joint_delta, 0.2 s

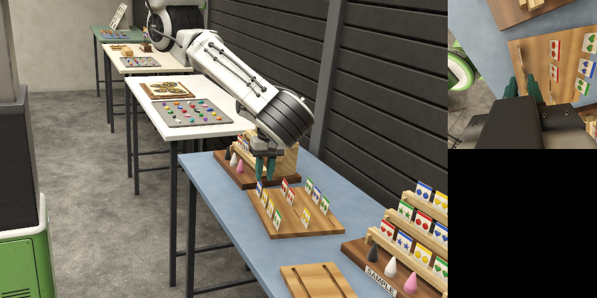R joints 69 71 -131 142 46 -82 1, 611 -1 104, 0 0 -100, 99 -15 -1, 24. Torso joints 589. Base. Camera 50 -1043 671, 35 86 -38, 93 -36 5

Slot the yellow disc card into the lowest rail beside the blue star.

R533506473489480526477500 B500500500
